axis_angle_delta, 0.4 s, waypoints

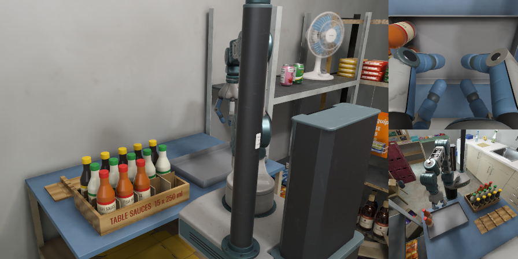R 431 -290 224, 1 1 -100, 70 72 1, 40, tips 0 -30 157, 29 0 158, 0 29 157, -29 0 157. Base. Camera -469 641 613, 73 -60 -32, -63 -78 1

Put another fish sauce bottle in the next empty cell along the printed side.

position: -2.8 -14.2 -1.7; rotation: -0.83 0.54 -0.15 0.5; gripper: 3.9; thumb: 0.0 0.0 0.0; index: 0.0 0.0 0.0; middle: 0.0 0.0 0.0; ring: 0.0 0.0 0.0
base: 0.0 0.0 0.0
